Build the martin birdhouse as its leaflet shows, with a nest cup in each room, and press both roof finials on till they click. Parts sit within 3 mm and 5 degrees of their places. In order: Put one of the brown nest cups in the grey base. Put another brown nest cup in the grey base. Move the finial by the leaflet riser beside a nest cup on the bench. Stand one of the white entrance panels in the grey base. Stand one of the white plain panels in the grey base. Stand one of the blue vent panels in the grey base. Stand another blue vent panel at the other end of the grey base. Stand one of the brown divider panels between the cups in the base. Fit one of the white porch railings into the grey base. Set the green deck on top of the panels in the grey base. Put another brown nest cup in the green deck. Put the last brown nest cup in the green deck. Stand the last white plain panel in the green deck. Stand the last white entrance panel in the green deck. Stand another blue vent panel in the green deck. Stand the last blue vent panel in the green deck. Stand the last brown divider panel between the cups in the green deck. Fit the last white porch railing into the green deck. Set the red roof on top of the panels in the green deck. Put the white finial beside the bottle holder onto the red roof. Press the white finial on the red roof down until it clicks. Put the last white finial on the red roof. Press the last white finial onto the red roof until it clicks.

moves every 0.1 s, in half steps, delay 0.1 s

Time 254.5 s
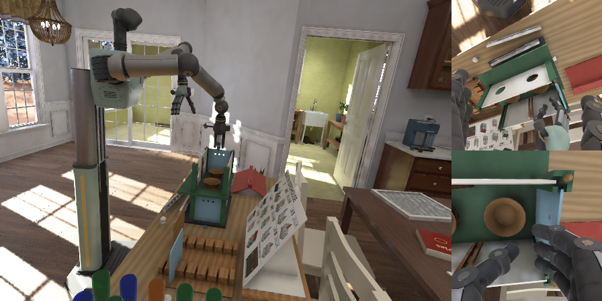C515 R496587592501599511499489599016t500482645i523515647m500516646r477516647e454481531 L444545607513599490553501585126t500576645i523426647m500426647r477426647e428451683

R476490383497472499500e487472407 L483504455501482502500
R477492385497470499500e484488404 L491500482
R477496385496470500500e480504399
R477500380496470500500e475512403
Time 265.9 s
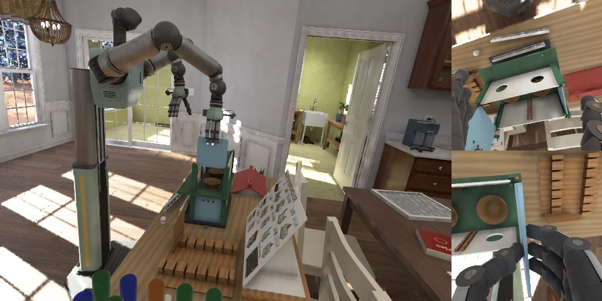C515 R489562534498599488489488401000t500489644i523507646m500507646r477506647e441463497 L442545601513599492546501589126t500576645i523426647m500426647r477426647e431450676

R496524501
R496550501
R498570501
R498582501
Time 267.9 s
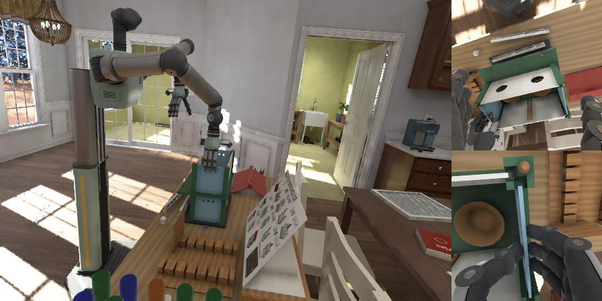C515 R489596534499599488490488401003t500487644i523509647m500509646r477509647e448484499 L442545601513599492546501589126t500576645i523426647m500426647r477426647e431450676

Rt500499500m500501500r500501500
Rt500498500i500502500m500502500r500502500
Rt500494500i500507500m500507500r500507500
Rt500493500
Rt500496500
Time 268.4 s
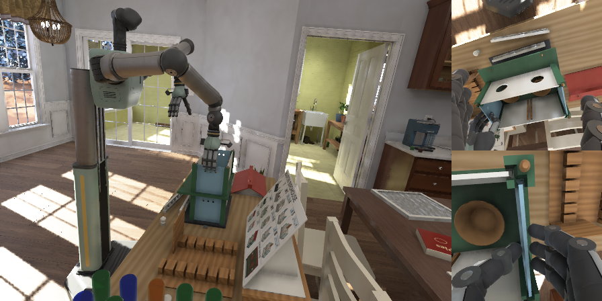C515 R489596534499599488490488401013t500483644i523514647m500514646r477513647e448484499 L442545601513599492546501589126t500576645i523426647m500426647r477426647e431450676

hold
R496484500500502500500t500501501
R496456500500506500500
R491442488501516497500t500501500
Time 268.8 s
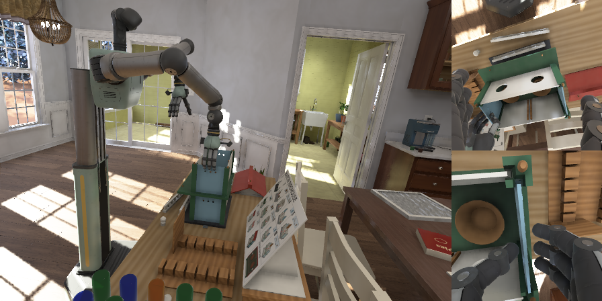C515 R489592534498599488488488401016t500482645i523516647m500516646r477516647e447482498 L442545601513599492546501589126t500576645i523426647m500426647r477426647e431450676

R478450463501530497500
R462478437503546497500
R453510419505560496500
R454536415505570496500
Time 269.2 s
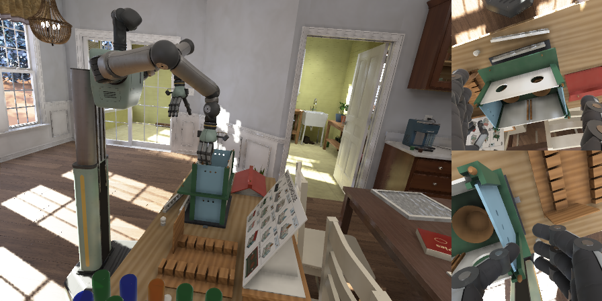C515 R482587522498600491457491410016t500482645i523516647m500516646r477516647e439481483 L442545602513599492546501589126t500576645i523426647m500426647r477426647e431450676

R455550418504574499500e457534435
R457554429502572499500
R459554434502572499500
R459558436502572499500e454556449
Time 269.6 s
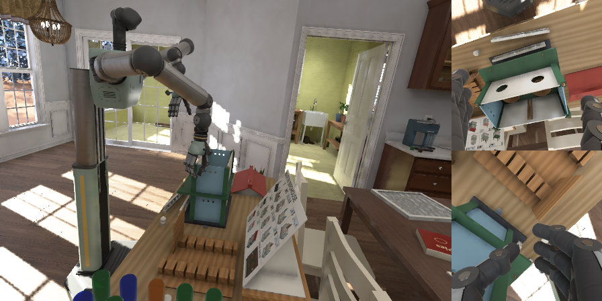C515 R473599506495600496416493447016t500482645i523516647m500516646r477516647e429489470 L442545601513599492546501589126t500576645i523426647m500426647r477426647e431450676

R458564432502572499500
R458572432500570500500
R463576435500564500500
R469572450500550500500
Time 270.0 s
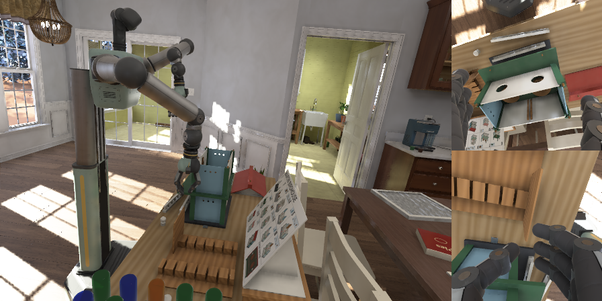C515 R465615491493600500400493496016t500482645i523516647m500516646r477516647e419500461 L442545601513599492546501589126t500576645i523426647m500426647r477426647e431450676

R482558475500530500500
R493536494500512500500e501530504
R497514503
R496502501
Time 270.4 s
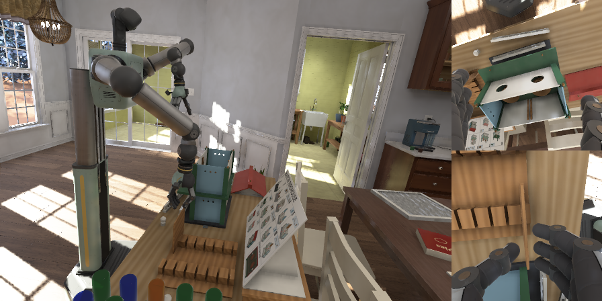C515 R463624488492600501401492510016t500482645i523516647m500516646r477516647e418505461 L442545601513599492546501589126t500576645i523426647m500426647r477426647e431450676

hold
hold
R499506526
R500518547
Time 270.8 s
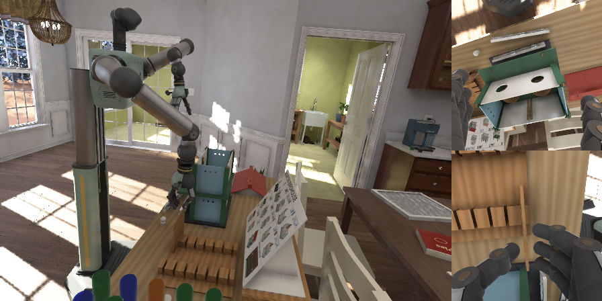C515 R463625490493600501401493509016t500482645i523516647m500516646r477516647e419506461 L442545601513599492546501589126t500576645i523426647m500426647r477426647e431450676

R500534540
R499546520
R498546507501502497500
R496540501
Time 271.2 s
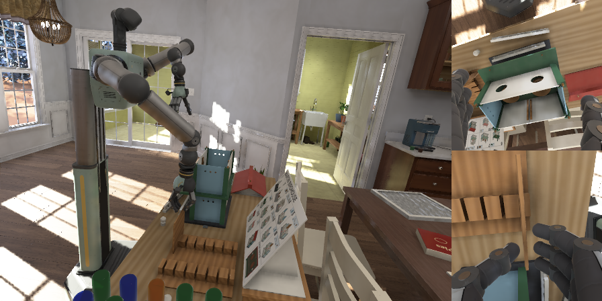C515 R464634495493600501401493510016t500482645i523516647m500516646r477516647e423511466 L442545601513599492546501589126t500576645i523426647m500426647r477426647e431450676

R496522500
hold
hold
hold
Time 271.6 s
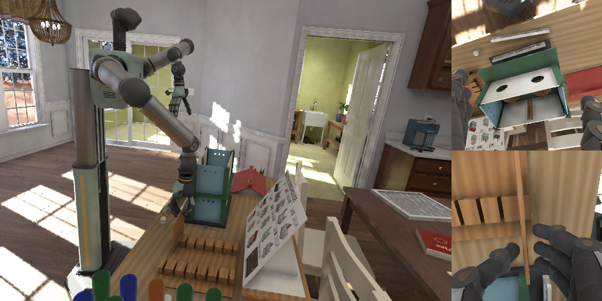C515 R463637495494600502401493510016t500482645i523516647m500516646r477516647e423513466 L442545601513599492546501589126t500576645i523426647m500426647r477426647e431450676

R499498503
hold
hold
R499498503
hold
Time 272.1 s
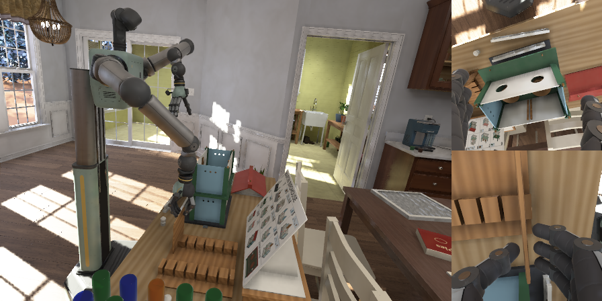C515 R464637495494600502401493510016t500482645i523516647m500516646r477516647e423513466 L442545601513599492546501589126t500576645i523426647m500426647r477426647e431450676

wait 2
Rt500503500i500496499m500497500r500496499
Rt500504500i500494499m500495500r500494499
Rt500504500i500495500r500494500
Rt500504500i500496500m500495500r500495500
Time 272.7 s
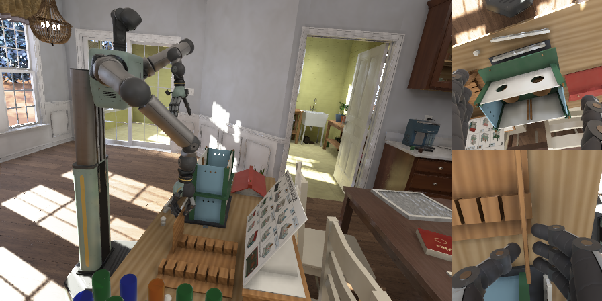C515 R464637495494600502401493510010t500485645i523512646m500513647r477512646e423513466 L442545601513599492546501589126t500576645i523426647m500426647r477426647e431450676

Rt500504500i500496500m500495500r500496500
Rt500504500i500495500m500495500r500495500
Rt500499500i500495500m500495500r500498500
Rt500504498i500498499m500498499r500498499
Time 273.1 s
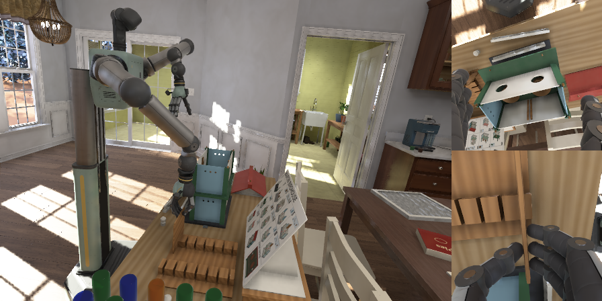C515 R464637495494600502401493510003t500487645i523508647m500508647r477508647e423513466 L442545601513599492546501589126t500576645i523426647m500426647r477426647e431450676

Rt500515493i500494497m500494497r500493497
Rt500525487i500490494m500490494r500489494
Rt500526486i500488494m500487494r500487494
Rt500525486i500487494r500486494
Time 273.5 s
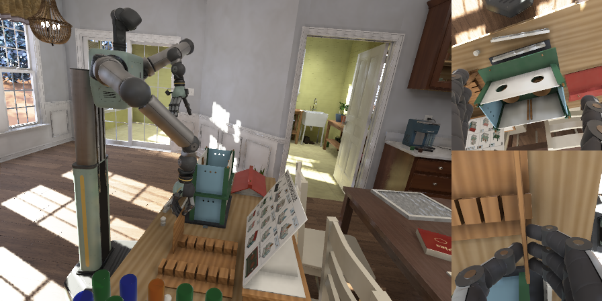C515 R464637495494600502401493510000t500490644i523508646m500507646r477507646e423513466 L442545601513599492546501589126t500576645i523426647m500426647r477426647e431450676

Rt500524486m500486494
hold
Rr500486493
R498482501
R498456501
R499430503
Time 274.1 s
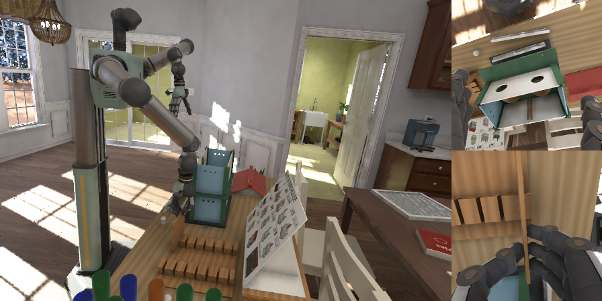C515 R464635495494600502401493510000t500490644i523508646m500507646r477507646e422511465 L442545601513599492546501589126t500576645i523426647m500426647r477426647e431450676

R499412503
R499408503e488456485
R499406503
R499406503
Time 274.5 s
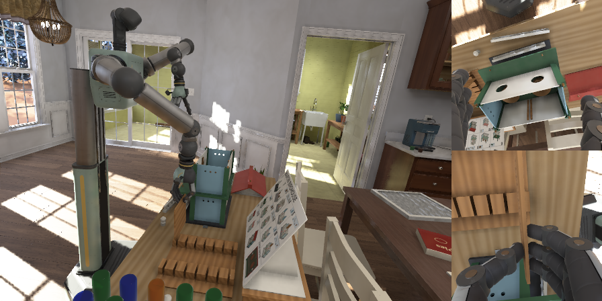C515 R464616495494600502401494510000t500490644i523508646m500507646r477507646e417501460 L442545601513599492546501589126t500576645i523426647m500426647r477426647e431450676

R498406501
R498406501
R499404503
R499404503501498502500e495460498 Le500502500
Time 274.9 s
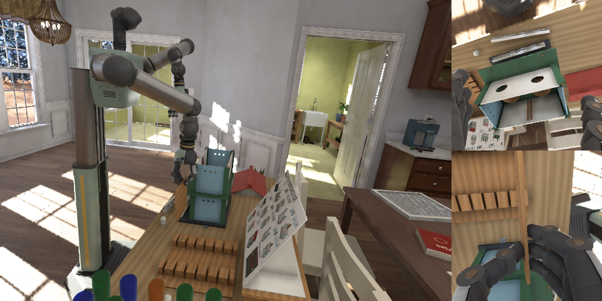C515 R464596495494600502401494510000t500490644i523508646m500507646r477507646e412495456 L442545601513599492546501589126t500576645i523426647m500426647r477426647e431450676

R500402504501494502500e496446501
R504398511498484501500e506438511
R510392526498470501500e516430520
R518394549500458500500e530418536
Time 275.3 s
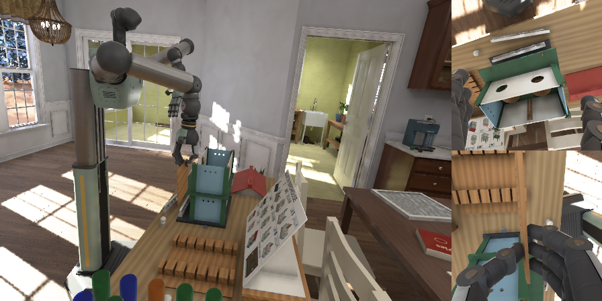C515 R464575496494600501400494501000t500490644i523508646m500507646r477507646e411482458 L442545601513599492546501589126t500576645i523426647m500426647r477426647e431450676

R524406570499450498500e540410551
R529422585497446499500e552418566
R534436598498442501500e559426580
R536452604498440501500e559430591
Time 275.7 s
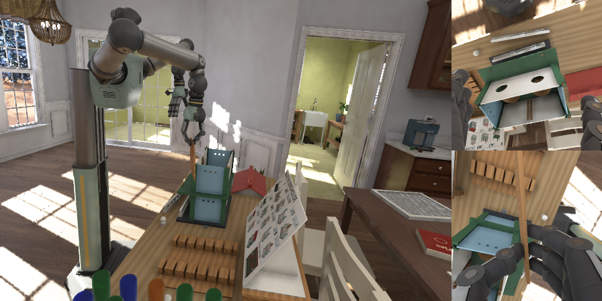C515 R470556511495600498407495464000t500490644i523508646m500507646r477507646e421464471 L442545601513599492546501589126t500576645i523426647m500426647r477426647e431450676

R540462609498438501500e559442598
R539472611498438501500e558462600
R539480613500438500500t500523487i500486493m500486493e554474602
R539490611498440501500
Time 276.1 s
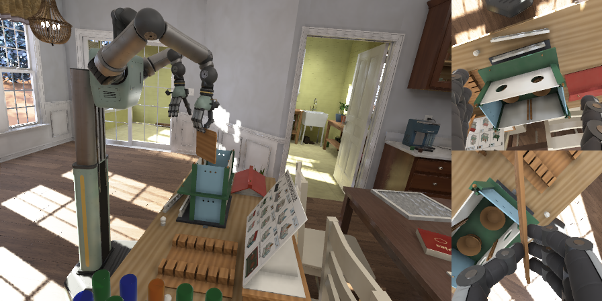C515 R479549534496600494433493426000t500490644i523508646m500507646r477507646e433454492 L442545601513599492546501589126t500576645i523426647m500426647r477426647e431450676

R539496613498442501500
R537504612499446503500
R538510610499452503500
R534518598498458501500
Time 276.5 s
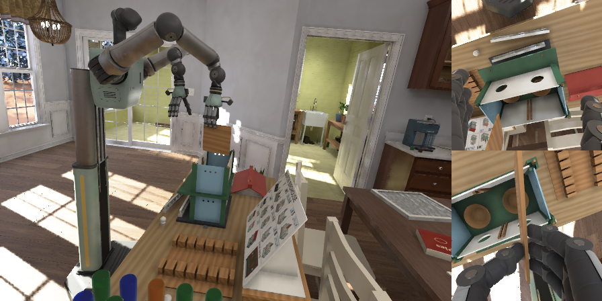C515 R489549559497600491470491405000t500490644i523508646m500507646r477507646e443454517 L442545601513599492546501589126t500576645i523426647m500426647r477426647e431450676

R526526578500468500500
R513534548500480500500
R504536518
R498528501
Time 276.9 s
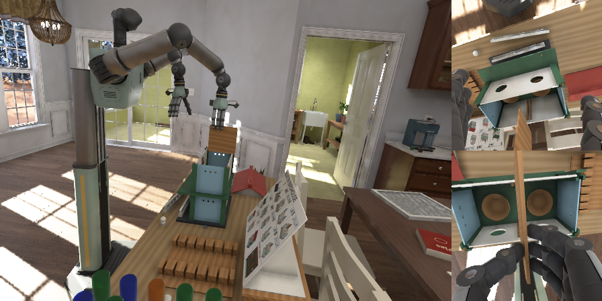C515 R495556573498599489490489401000t500490644i523508646m500507646r477507646e447458530 L442545602513599492546501589126t500576645i523426647m500426647r477426647e431450676

hold
R497500497
hold
hold
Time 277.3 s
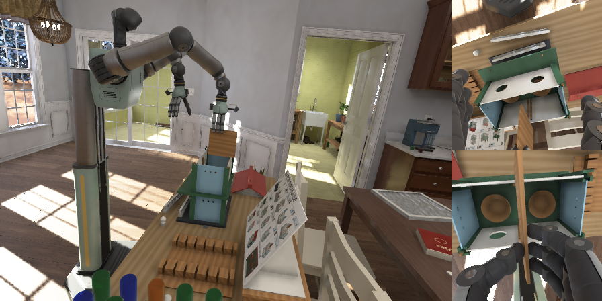C515 R495558573498599490490490401000t500490644i523508646m500507646r477507646e447459530 L442545601513599492546501589126t500576645i523426647m500426647r477426647e431450676

hold
R497498499
R497498497
hold
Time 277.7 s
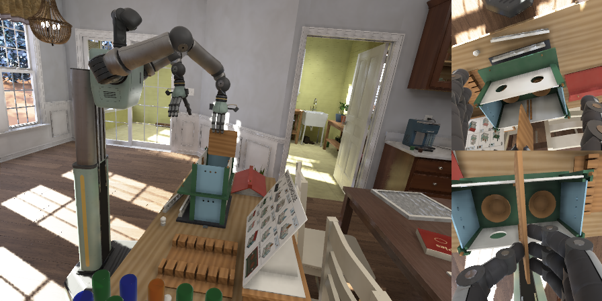C515 R495558573498599490490490401000t500490644i523508646m500507646r477507646e447459530 L442545602513599492546501589126t500576645i523426647m500426647r477426647e431450676

hold
hold
R481498501499498498500
R467498502
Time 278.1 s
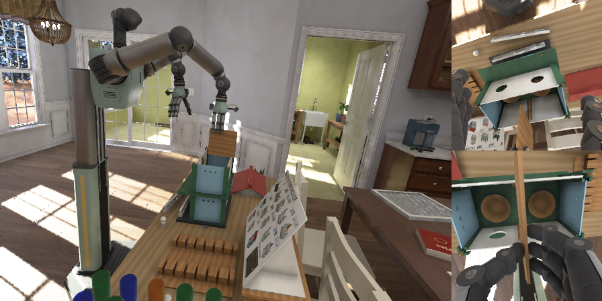C515 R494558573498599490490490401000t500490644i523508646m500507646r477507646e447459529 L442545601513599492546501589126t500576645i523426647m500426647r477426647e431450676

R464496500
R468496499498498501500
R480498499
hold
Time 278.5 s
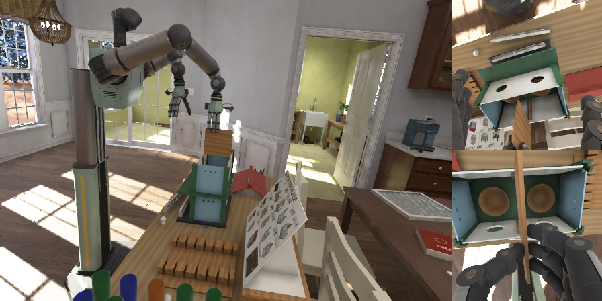C515 R487558573499599489492489401000t500490644i523508646m500507646r477507646e446458527 L442545601513599492546501589126t500576645i523426647m500426647r477426647e431450676

hold
hold
hold
R496500500
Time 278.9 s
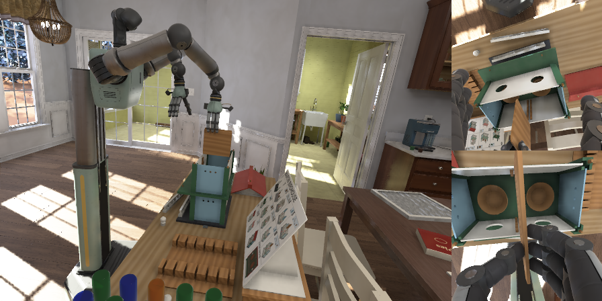C515 R488558573499599488492488401000t500490644i523508646m500507646r477507646e446458527 L442545602513599492546501589126t500576645i523426647m500426647r477426647e431450676

R496504501499502498500
R498508501
R498510501
R498510501
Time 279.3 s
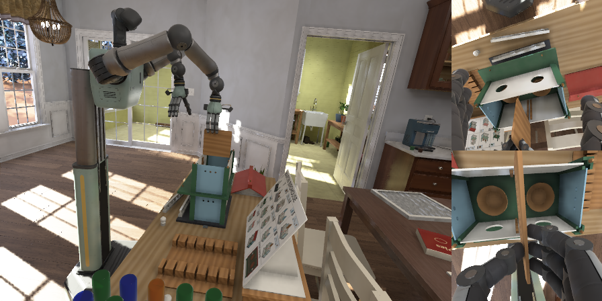C515 R488560573499599488491488401000t500490644i523508646m500507646r477507646e447459527 L442545601513599492546501589126t500576645i523426647m500426647r477426647e431450676

R497510499
R496510500
R496508500
R497508499
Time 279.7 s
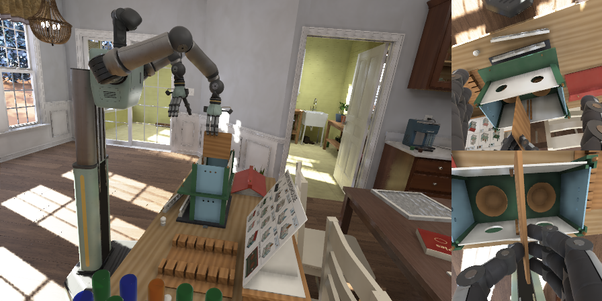C515 R487563573499599488491488401000t500490644i523508646m500507646r477507646e448460527 L442545601513599492546501589126t500576645i523426647m500426647r477426647e431450676

R497510499
R497510499
R498510501
R496506501
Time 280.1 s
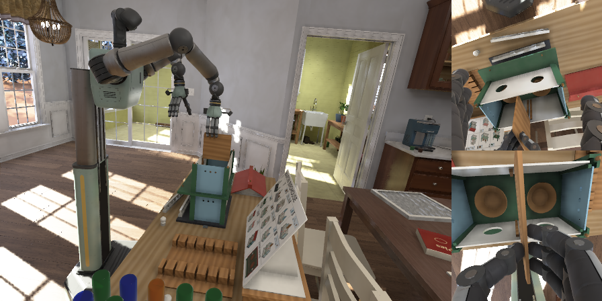C515 R488565573499599488491488401000t500490644i523508646m500507646r477507646e448462527 L442545601513599492546501589126t500576645i523426647m500426647r477426647e431450676

hold
hold
R497502499
R497524499
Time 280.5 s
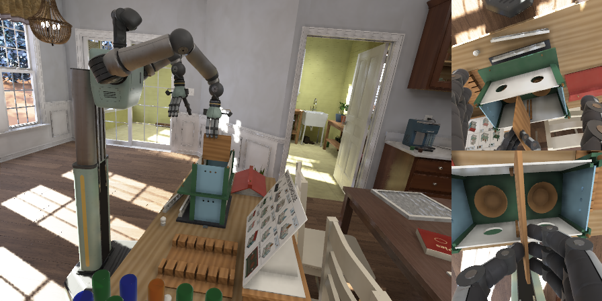C515 R487566573499599488491488401000t500490644i523508646m500507646r477507646e449462527 L442545601513599492546501589126t500576645i523426647m500426647r477426647e431450676

R497548499
R497568499
R497576497
R497582497
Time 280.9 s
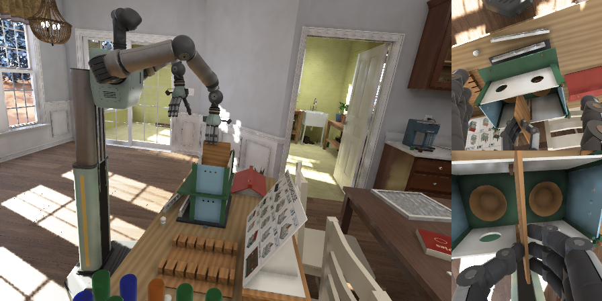C515 R487580573499599488491488401000t500490644i523508646m500507646r477507646e452471529 L442545602513599492546501589126t500576645i523426647m500426647r477426647e431450676

R497576499502500499500e517562505
R496564500e514562497
R497546499e509548501
R497530499
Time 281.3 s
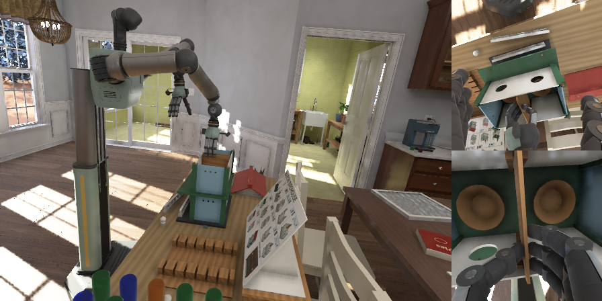C515 R488594573499599489491489401000t500490644i523508646m500507646r477507646e455482529 L442545601513599492546501589126t500576645i523426647m500426647r477426647e431450676

R496518500
R496508500
Rt500522488i500485493
hold
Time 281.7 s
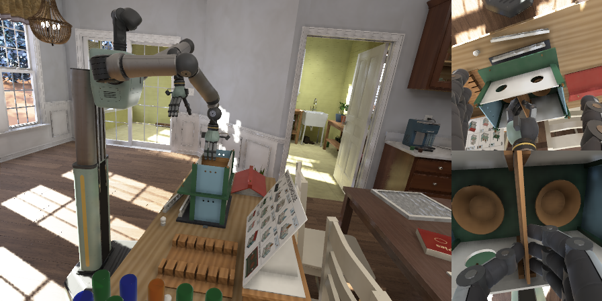C515 R488596573499599489491489401000t500490644i523508646m500507646r477507646e455484529 L442545602513599492546501589126t500576645i523426647m500426647r477426647e431450676

hold
Rt500512495i500492497m500493497r500493497
R496498500t500501500i500499500m500499500r500499500
Rt500499500i500501500m500501500r500501500
R497498499
R497498499t500500499i500501499m500501499r500501499
Rt500499499
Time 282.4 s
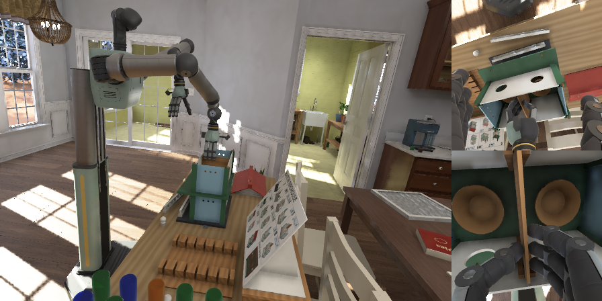C515 R488596573499599489491489401004t500487644i523510646m500509646r477509646e455484529 L442545601513599492546501589126t500576645i523426647m500426647r477426647e431450676

Rt500495500i500505500m500505500r500505500
Rt500493500i500506500m500507500r500507500
hold
Rt500498500
R497484499500502500500t500498500i500504500m500503500r500504500 L495510498502504499500t500497500i500503500m500503500r500503500
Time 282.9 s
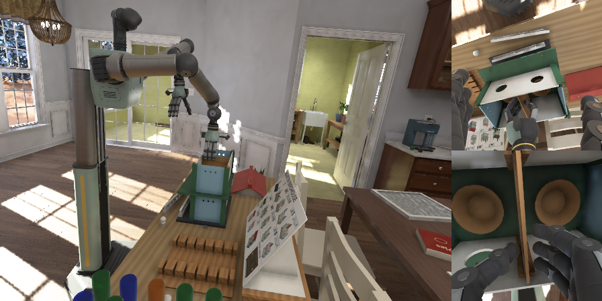C515 R487596573499599489491489401017t500481644i523515646m500516646r477515646e455484529 L442545601513599492546501589126t500576645i523426647m500426647r477426647e431450676

R497454497501508497500t500495500i500506500m500506500r500506500 L492536495504512500500t500493500i500507500m500506500r500507500
R491426488503524497500t500492500i500509500m500509500r500509500 L486568490507522502500t500491500i500510500m500509500r500509500
R483412472506548493500t500489500i500511500m500511500r500511500 L484592485510530503500t500490499i500510499m500510499r500510499
R474412458508566493500t500488500i500512500m500512500r500512500 L484608480511534502500t500491499i500510499m500511499r500510499
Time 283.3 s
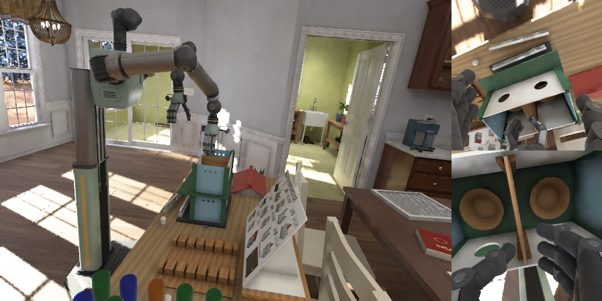C515 R486582570500600491471492405031t500475644i523523646m500524646r477524646e453476520 L440559600510599496559498580113t500566646i523436647m500436647r477436647e437457668

R468422448510572492500t500487500i500512500m500512500r500512500 L484612478509536501500t500493499i500510499m500511499r500511499e540564436
R467432444511574494500t500487500i500512500m500512500r500512500 L480614482507538502500t500494499i500511500m500510500r500511500e534566441
R466442447511574496500t500487500i500512500m500512500r500512500 L480610486505536502500t500494499i500511500m500511500r500511500
R466448448509574497500t500487500i500512500m500512500r500512500e460474425 L479610490504536500500t500493500i500511501m500511501r500511501
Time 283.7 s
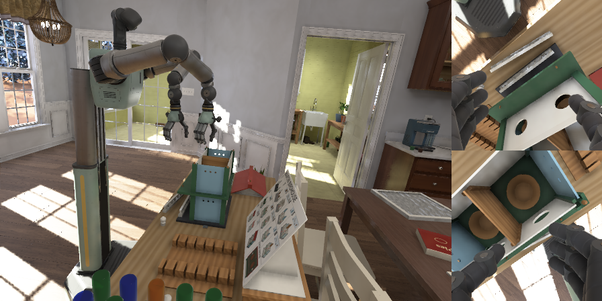C515 R479568559503600499425502434059t500461645i523537646m500538646r477538646e445471499 L437584596507600500579494561092t500558645i523449646m500449646r477449646e445472655

R467450450510572498500t500487500i500512500m500512500r500512500e454464432 L481612494503540503500t500492500i500512500m500512500r500511500
R464450449512574498500t500487500i500512500m500512500r500512500e449478425 L481614494501542504500t500491500i500512500m500512500r500512500
R461454446513572500500t500487500i500512500m500512500r500512500e446496422 L483610494500542504500t500490500i500512500m500512500r500512500
R462456442511572502500t500487500i500512500m500512500r500512500e439490427 L488612491500546504500t500490500i500511500m500512500r500512500
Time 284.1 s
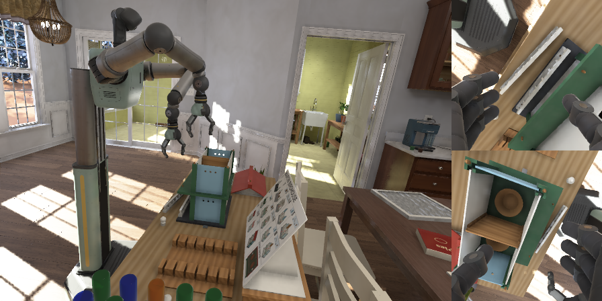C515 R472557548506600505402507483087t500447645i523552647m500552647r477552647e433466482 L433609594504600500594496534069t500550645i523463647m500463646r477463647e448490647

R460456438512574504500t500488500i500512500m500512500r500512500e431490427 L497614491500548504500t500490500i500511500m500512500r500512500e499598485
R458454437514572503500t500488500i500512500m500511500r500511500e424502426 L508612486501550504500t500490500i500512500m500512500r500512500e492622507
R454454434514568503500t500490500i500510500m500510500r500510500e419514425 L520608484501550504500t500490500i500505500m500505500r500505500e485628512
R458456437510560505500t500490501i500507501m500510500r500510500e422510437 L531598485500546504500t500489500i500505500m500505500r500505500e477606502
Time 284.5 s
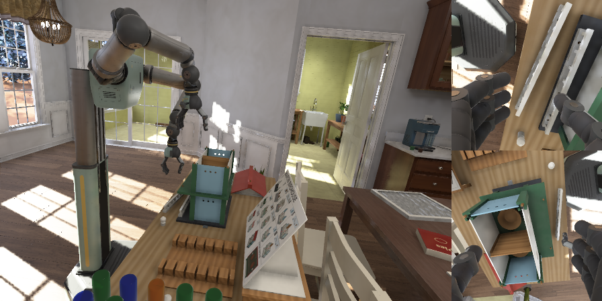C515 R463548533509599512407504537115t500433645i523567647m500566647r477566647e415467465 L435635591500600500600500497046t500539645i523475647m500476647r477475647e447514645

R467468450508542505500i500507500m500507500r500507500e438506459 L538578482498538501500t500488500i500504500m500503500r500504500e478580493
R478478468506524504500i500505500m500504500r500505500 L533560486499526498500t500488500m500503500e479562489
R489490487501510502500t500496499r500502500 L519542493500512500500t500498500r500502500e485540488
Rm500501500 L506524500500504500500t500490497i500506498m500506498r500506498
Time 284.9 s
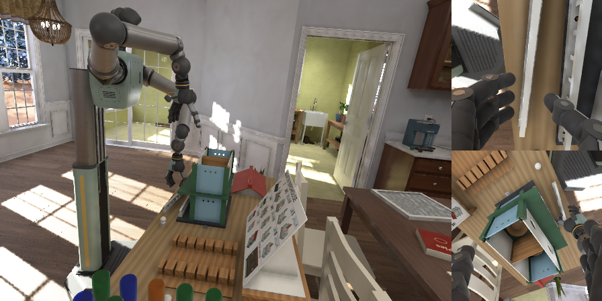C515 R458543525510598515417500556126t500426646i523574647m500574647r477574647e405468458 L442649589498600501597502477032t500528645i523479647m500479647r477479647e442528643

Rt500498499 L501512502499502498500t500498500i500501500m500501500r500501500
hold
Lt500493499i500503500m500503500r500502500
Lt500500501i500498500m500498500r500498500
